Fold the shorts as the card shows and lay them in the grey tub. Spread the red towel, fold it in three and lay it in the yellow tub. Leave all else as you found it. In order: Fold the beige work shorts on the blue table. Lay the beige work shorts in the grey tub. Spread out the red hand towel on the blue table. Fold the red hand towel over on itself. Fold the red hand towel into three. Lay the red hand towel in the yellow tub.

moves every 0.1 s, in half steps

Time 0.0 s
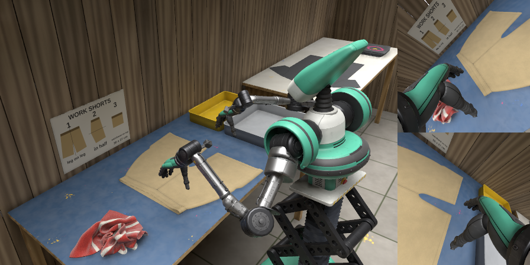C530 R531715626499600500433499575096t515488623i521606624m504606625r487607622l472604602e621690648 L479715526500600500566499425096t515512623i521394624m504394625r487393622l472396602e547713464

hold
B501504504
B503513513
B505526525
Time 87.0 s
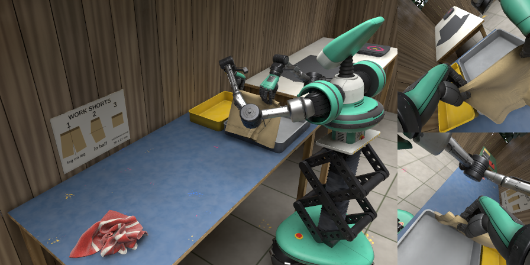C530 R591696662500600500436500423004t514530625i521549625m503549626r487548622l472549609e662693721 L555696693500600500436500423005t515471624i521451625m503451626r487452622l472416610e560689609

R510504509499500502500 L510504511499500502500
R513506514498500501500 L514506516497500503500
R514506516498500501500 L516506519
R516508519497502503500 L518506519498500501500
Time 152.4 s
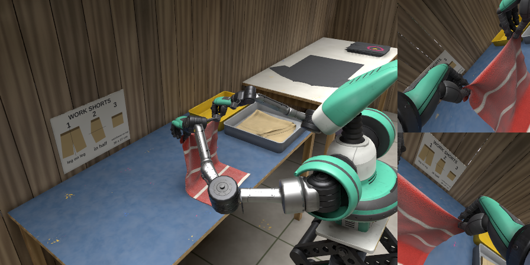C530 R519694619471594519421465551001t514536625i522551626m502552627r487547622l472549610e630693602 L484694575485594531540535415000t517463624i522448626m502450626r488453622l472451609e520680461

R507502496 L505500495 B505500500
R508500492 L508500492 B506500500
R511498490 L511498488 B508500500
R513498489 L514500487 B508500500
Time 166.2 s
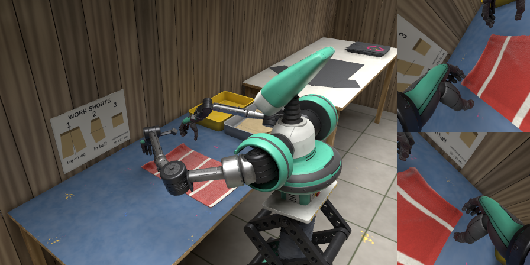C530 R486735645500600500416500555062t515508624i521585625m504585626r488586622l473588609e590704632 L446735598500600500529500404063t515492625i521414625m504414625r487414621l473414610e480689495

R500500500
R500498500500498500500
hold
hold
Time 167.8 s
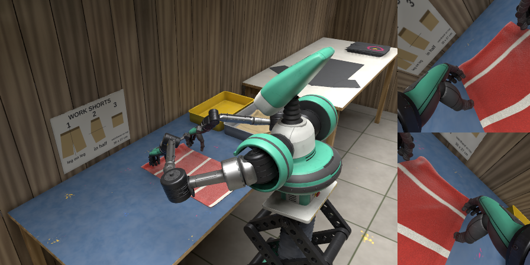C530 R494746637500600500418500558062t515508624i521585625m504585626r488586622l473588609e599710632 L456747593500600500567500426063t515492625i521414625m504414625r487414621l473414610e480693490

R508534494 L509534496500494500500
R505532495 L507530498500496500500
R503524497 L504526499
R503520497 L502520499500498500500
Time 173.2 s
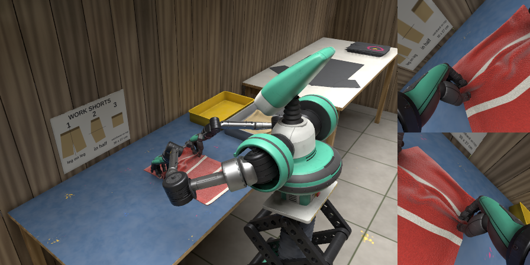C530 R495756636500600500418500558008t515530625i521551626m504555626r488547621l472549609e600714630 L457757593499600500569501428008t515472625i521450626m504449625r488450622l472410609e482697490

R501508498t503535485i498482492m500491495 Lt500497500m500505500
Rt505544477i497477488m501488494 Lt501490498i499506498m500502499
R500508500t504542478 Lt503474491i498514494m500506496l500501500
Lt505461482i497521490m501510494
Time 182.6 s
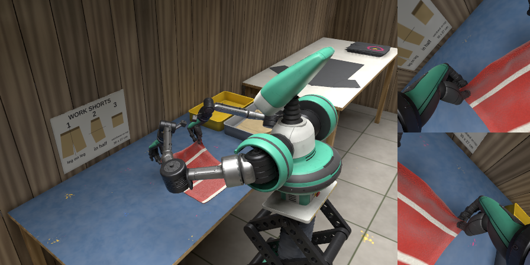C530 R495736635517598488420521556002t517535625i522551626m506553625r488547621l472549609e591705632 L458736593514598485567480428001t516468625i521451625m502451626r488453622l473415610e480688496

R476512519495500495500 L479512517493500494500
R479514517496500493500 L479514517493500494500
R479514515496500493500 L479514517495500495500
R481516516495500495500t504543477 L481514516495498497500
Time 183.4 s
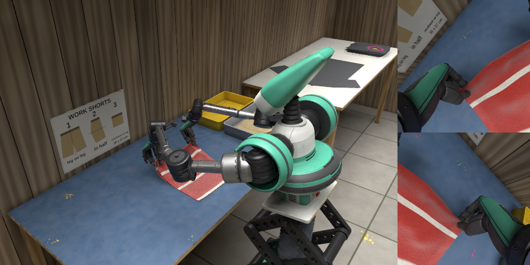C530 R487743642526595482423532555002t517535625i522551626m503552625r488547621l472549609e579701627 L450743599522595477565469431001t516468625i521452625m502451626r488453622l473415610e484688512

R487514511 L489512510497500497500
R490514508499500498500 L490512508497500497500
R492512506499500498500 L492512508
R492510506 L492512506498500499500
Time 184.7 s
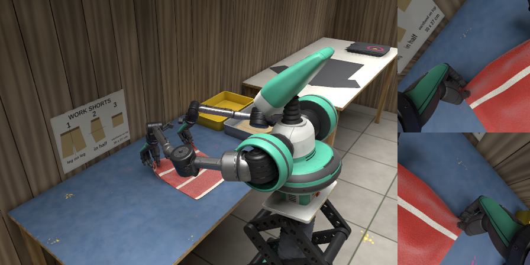C530 R485747644528594480423535554002t517535625i521551626m503552625r488548622l472550609e573698623 L447747601524594475564465432002t516467625i521451625m502451626r488452621l473417610e487688520

Rt499500498i499510499m501511500r499516501l499515501 Lt500498498i500488500m502484501r498484501l500512500
Rt498491500i500515500m501514501r500518500l499517500 Lt499507500i499483500m502483500r500486500l499509500
Rt498488500i500515499m500513501l501512499 Lt499509500i499483499m502485499r501489499l500505500
Rt498489501 Lt499509501m501492499r501493500l500504500
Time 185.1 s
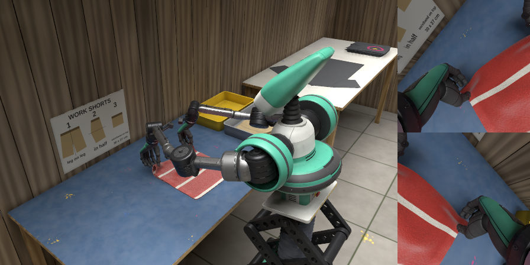C530 R485747644528594480423535554025t515527624i521567625m504568625r487566622l472568609e573698623 L447747601524594475564465432024t515472624i521433625m504434625r487435622l472427610e487688520

Rt499496500i500503500m500502500l501503500 Lt500503501i500496500m500497500r501495500l501503499
Rt500500501m500499500r500501500 Li500501501
Rt500502500i500498500l500501500 Lm500501500
hold
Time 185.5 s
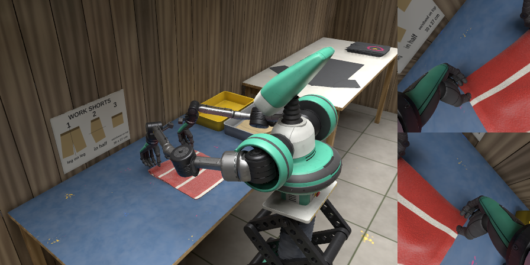C530 R485747644528594480423535554026t515527624i521567625m504568625r487568622l472570609e573698623 L447747601524594475564465432027t515474625i521433626m504432625r488432622l473430609e487688520

hold
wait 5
R499500502 L498500501
R495502503503500503500 L495502505503500503500
R490504506504500507500 L492504508507500506500
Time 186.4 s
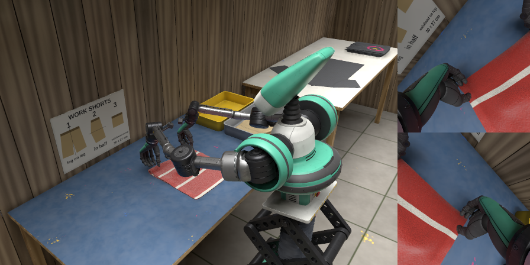C530 R484748645527595482423533554026t515527624i521567625m504568625r487568622l472570609e573698623 L446747602522595476565467431027t515474625i521433626m504433625r488432622l473430609e487688520

R487506509506500510500 L488506507508500508500
R487506511509500513500 L485506509512500511500
R485506510510500515500 L482504512513500512500
R484502512512500516500 L482502512515500512500
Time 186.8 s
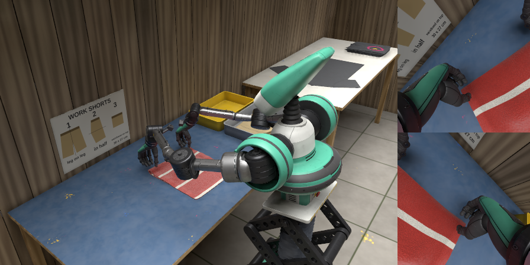C530 R480749647518598488420521556026t515527624i521567625m504568625r487568622l472570609e575700624 L442749605515598484567478429027t515474625i521433626m504433625r488432622l473430609e487690518

R482496514512500518500 L482496514517500515500
R487488511511500520500e521506514 L485488510516500517500e488500474
R492478506512500518500 L492478506515500514500e485494469
R499470502511500513500 L500470500513500512500
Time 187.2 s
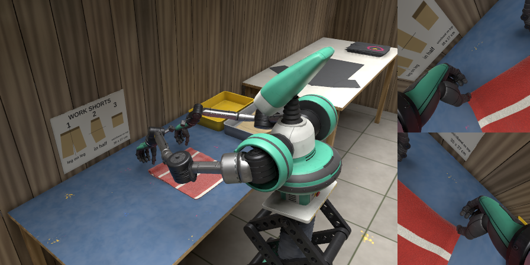C530 R477746650505600497418506557026t515527624i521567625m504568625r487568622l472570609e579702626 L440746607504600496568494427027t515474625i521433626m504433625r488432622l473430609e484690512

R505468495506500510500 L505470495509500506500
R511468490503500505500 L511468490505500503500
R515470490501500502500 L513468489
R518472486 L516470486501500502500
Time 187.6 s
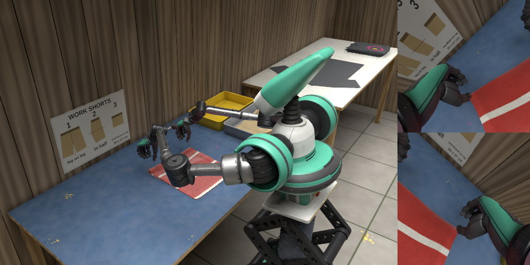C530 R479739648501600500418501557026t515527624i521567625m504568625r487568622l472570609e583703629 L442739605501600499568499427027t515474625i521433626m504433625r488432622l473430609e482689506

R521476483 L521476483
R524482479500500500500 L524482481
R526486480 L524488479
R524492479 L525492482
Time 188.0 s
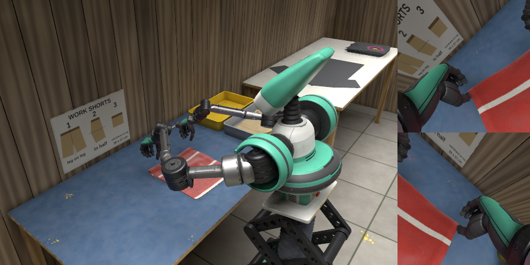C530 R484736644500600500418500557026t515527624i521567625m504568625r487568622l472570609e588704631 L447736601500600500569500427027t515474625i521433626m504433625r488432622l473430609e480688500

R524494481 L524494481
R524494481 L524494481
R523496483 L524496481
R521498483 L519498482
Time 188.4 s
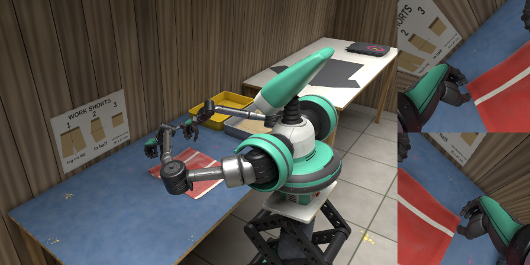C530 R489735640500600500418501558026t515527624i521567625m504568625r487568622l472570609e592705632 L452735597500600500568500427027t515474625i521433626m504433625r488432622l473430609e480688495

R518498486 L518498486
R516498488 L516498488
R513498489 L513498491
R508498492e507496506 L508498492
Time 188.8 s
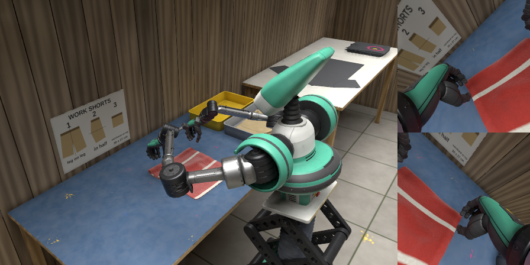C530 R492735638500600500418501558026t515527624i521567625m504568625r487568622l472570609e595706633 L455734595500600500568500427027t515474625i521433626m504433625r488432622l473430609e479689492

Le499494498
hold
hold
hold
hold
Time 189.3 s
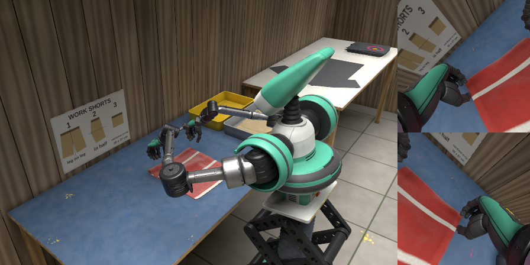C530 R492734637501600500418501557026t515527624i521567625m504568625r487568622l472570609e596706634 L455734594500600499568499427027t515474625i521433626m504433625r488432622l473430609e479688491

R505500497t500497500i500503500m500503500r500503500l500503500 L505500497t500502499i500498499m500498500r500498500l500498500
R508500494t500491500i500509500m500508500r500509500l500509500 L508500494t500507499i500492499m500493500r500493500l500493500
R511500490t500486500i500514500m500513500r500512500l500513500 L508500492t500513500i500487500m500487500r500489500l500489500
R511500490502502501500t500483500i500517500m500516500r500513500l500517500 L509500490t500517500i500483500m500484500r500484500l500484500
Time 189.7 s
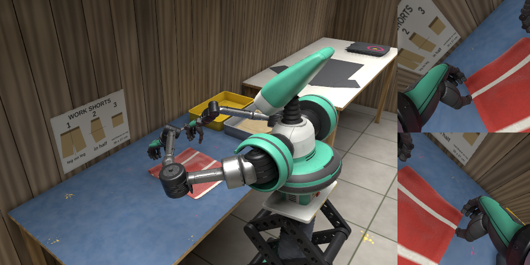C530 R494735636500600500418501558046t515517624i521578625m504578626r487578622l472581610e597706634 L456735593500600500568500427045t515483624i521423625m504423625r488423622l472421609e479688490

R513502489t500482500i500517500m500518500r500515500l500516498 L509502488t500518500i500483500m500482500r500482500l500483499
R516504488t500481500i500517500m500518500r500518500l500515496 L511504488t500518500i500482500m500482500r500482500l500484497
R516504488t500482499i500517499m500518499r500517499l500512494 L514504487502500501500t500517500i500486501m500482500r500485499l500486495
R516504486499502502500t500485499i500513499m500514500r500514499l500509496 L514504485t500516499i500486499m500485500r500488499l500490495
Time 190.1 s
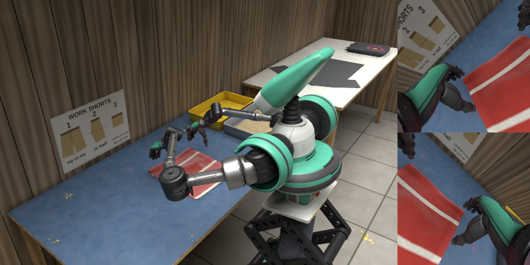C530 R497736634500600500419500558092t515494624i521600625m504600625r487598622l472597606e599707634 L459736591500600500568500427090t515505625i521401626m504401625r488402622l472401605e479689487

R516504486r500509500l500507496 L514504485i500491499m500490500r500491500l500493496
R518506486i500503499m500504500r500506500l499506497 L516506486r500494500
R519508484r500504500 L514508485r500496500
R519510484l500502499 L514510485
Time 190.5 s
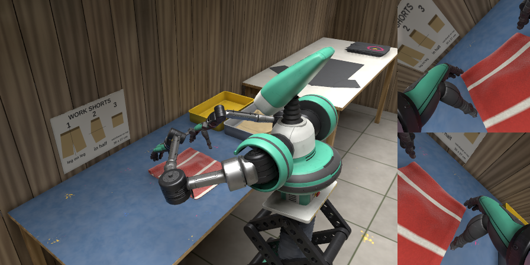C530 R501737630499600500419499559096t515488623i521605624m504606625r487607622l471605602e603709634 L462737587500600501568501427096t515512623i521396625m504394625r488394622l472396602e480689484

R519512484 L516512486
R519514484500502500500 L515514483500498500500
R516514486 L514514485
R514516487 L514516487502500501500
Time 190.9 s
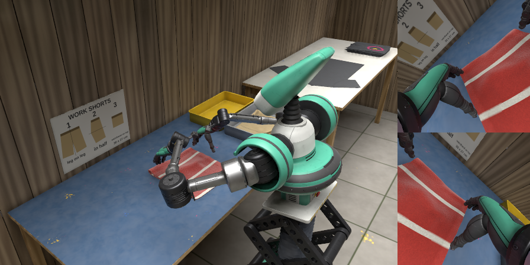C530 R505740627499600501420499560096t515488623i521606624m504606625r487607622l472605602e606710634 L465740584500600501569501428096t515512623i521396625m504394625r488393622l472396602e480691481

R513518489 L511520488
R511520490502500501500 L509520490e501500490
R511522490 L510520492
R508522492 L508520492
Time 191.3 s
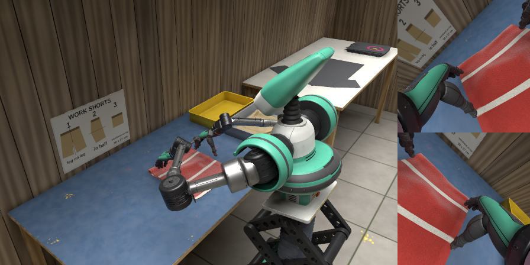C530 R507745625499600502420498560096t515488623i521606624m504606625r487607622l472605602e609712633 L467745582500600501569501428096t515512623i521396625m504394625r488393622l472396602e480691478

R508520494 L506520493
R506518493 L505520495
R503518495 L505520495499500502500
R503518497 L503518497
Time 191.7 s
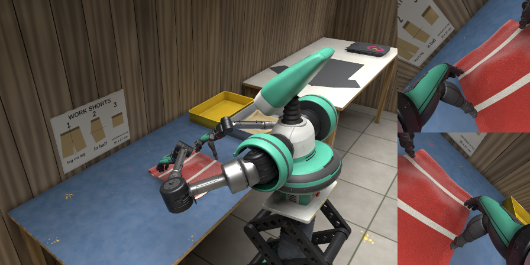C530 R508749624499600502420498560096t515488623i521606624m504606625r487607622l472605602e610714633 L468749581499600501569502427096t515512623i521396625m504394625r488393622l472396602e481693477

R504518499 L503516497
R502514499 L502514499
R501512498 L502512499
R501510498 L502510499
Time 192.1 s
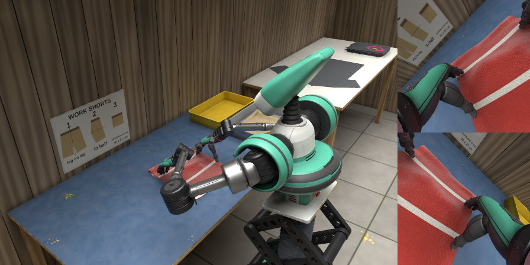C530 R508752624499600501420498560096t515488623i521606624m504606625r487607622l472605602e611715632 L469752581499600501569502428096t515512623i521396625m504394625r488393622l472396602e482694477

L500506500
L500502500
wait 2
R502500501
R500504500 L500502500
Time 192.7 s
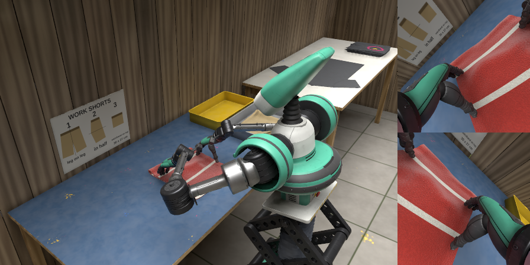C530 R508753624499600501420498560096t515488623i521606624m504606625r487607622l472605602e612715632 L469753581499600501569502428096t515512623i521396625m504394625r488393622l472396602e482695477

R500506500 L500506500
R500506500 L500508500
R500506500499500502500 L500506500
R500508500 L500506500
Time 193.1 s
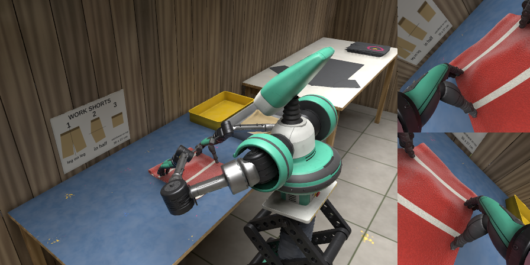C530 R508754624498600501420498560096t515488623i521606624m504606625r487607622l472605602e612716632 L469754581499600501569502428096t515512623i521396625m504394625r488393622l472396602e482695477

R500508500 L500508500
R500506500 L500508500
R500506500 L500506500
R500508500 L500506500
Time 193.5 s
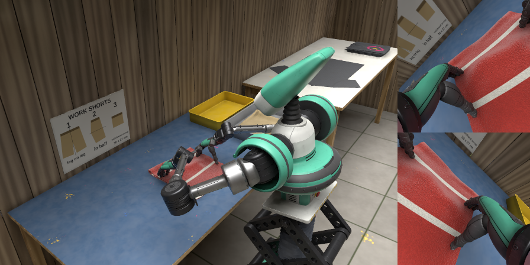C530 R508756624498600501420497560096t515488623i521606624m504606625r487607622l472605602e612716631 L469756581499600501569502428096t515512623i521396625m504394625r488393622l472396602e482696477

L500508500
R500506500 L500508500
Rt501500500
R500508500 L500506500i500497499
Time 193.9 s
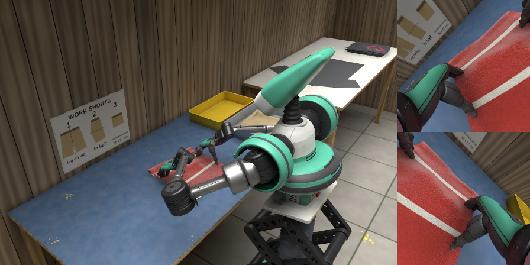C530 R508756624497600502420497560096t515487623i521606624m504606625r487607622l472605602e612716631 L469756581498600502569503428096t515512623i521396625m504393625r488393622l472396602e482696477

Ri499500500 L500508500
Rt501501500 Li501497499
hold
Lt501499500m500501500
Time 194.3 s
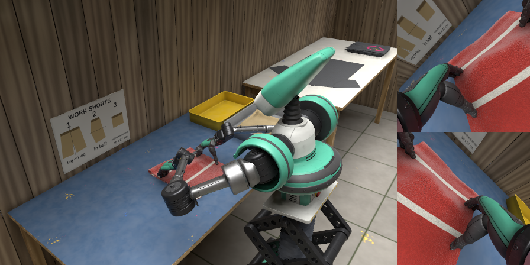C530 R508756624497600502420497560096t515487622i521606624m504607625r487607622l472605602e612716631 L469757581498600502569503428096t515513623i521393624m504393625r488393622l472396602e482697477

Rt501501501
Ri500498501
Rt501502501i500497501
Ri500496501 Lt501500499i500501500
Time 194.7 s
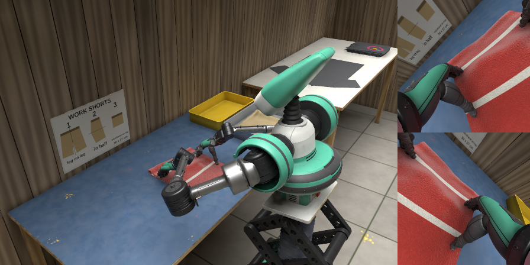C530 R508756624497600502420496560096t515487623i521605624m504606625r487607622l472605602e612716631 L469757581498600502569503428096t515512622i522393624m504394625r488393622l472396602e482697477

Ri500495501m500500501 Lt500502499m499501501
Ri500495501 Lt500504498
Ri500495501
Ri500495501
Rt501502500i500494502 Lt500499502i499501501
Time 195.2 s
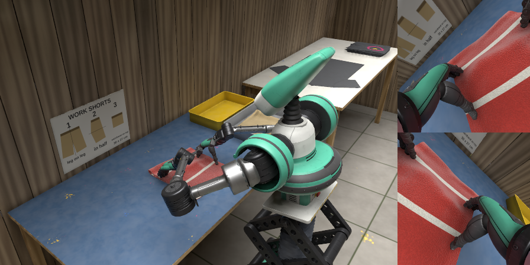C530 R508756624497600502420496560096t515488623i521601625m504606626r487607622l472605602e612716631 L469757581498600502569503428096t515516620i521393624m504394625r488393622l472396602e482697477

Ri500494502 L500506500499500498500t500497503
Ri500493502
Lt500497501i500501500
Ri500494501m500501500 Lm501500500
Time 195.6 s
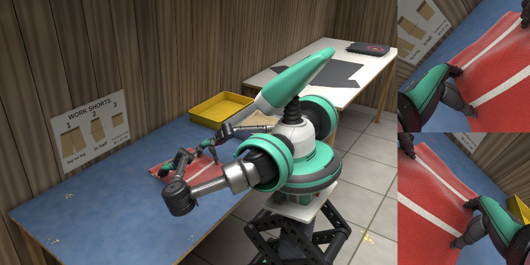C530 R508756624497600502420496560096t516489623i521599626m504606626r487607622l472605602e612716631 L469757581498600502569503427096t515514622i521394624m503394625r488393622l472396602e482697477

Rt500502500 Lt500497501i500501500
Rm500502499
Rt500502500i500495501 Lt500497501i500501500
Rt500502500 Li500503501
Li500504501
Ri500494501 Lt500497501i500505502
Rt500501501m500502500 Li500506502
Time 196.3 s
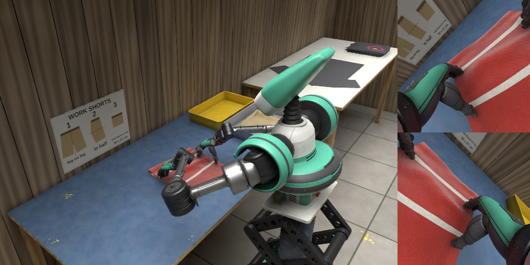C530 R508756624497600502420496560095t516491623i521598626m504606625r487607622l472605602e612716631 L469757581498600502569503428096t515513623i521396624m504394625r488393622l472396602e482697477

Rt500502501 Li500506502
Li500506501
Rt499501500 Li500506501m500500501
Ri500494501 Lt501497501
Li500505501
Rm500502500
Li500505501m501499500
Li500505501
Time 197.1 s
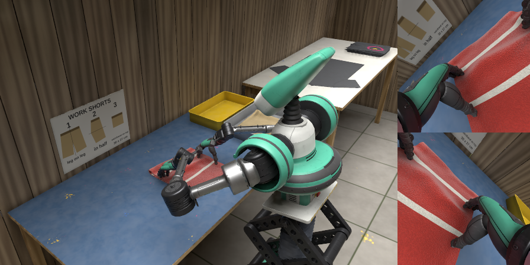C530 R508756624497600502420496560095t516492623i521597626m504606625r487607622l472605602e612716631 L469756581498600502569503428096t515512623i521402626m504394626r488393622l472396602e482697477

Rm500503500 Li500506502m501498500
hold
Lt500498500i500506501
Rm500502500
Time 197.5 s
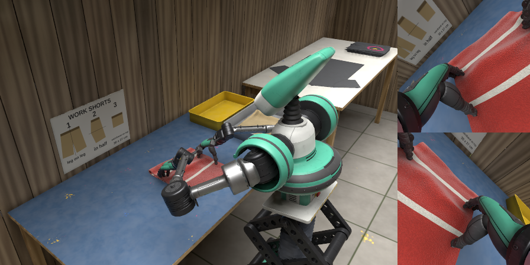C530 R508756624497600502420496560095t516492623i521597626m504607625r487607622l472605602e612716631 L469756581498600502569503428096t515511623i521403627m505394626r488393622l472396602e482697477

Lt500499500i500504501
Lm500498499
Rt499507503i500494502m500499500r500497500l500498501 Lt500492502i500504501m499501499r500502500l500501501
Rt499511502i500496500m500495500r500495500l500496502 Lt500490502i500502500m499505500r500505500l500503502
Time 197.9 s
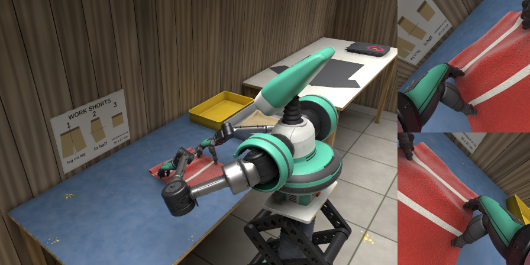C530 R508756624497600502420496560093t515493624i521596627m504606625r487605622l472603603e612716631 L469756581498600502569503428095t515509624i521404627m504394625r488395622l472396602e482697477

Rt499508501i500498499 Li500500499
Rt500504500i500500499m500495500r500495500 L501510498m500506501r500505500
Rt500503499i500498499m500495500r500495500 Lt500495500i501501499m500505500r500505500l500503502
Rt500504500i500496500m500494500r500495500 Li501503499m500505500r500505500l500504502
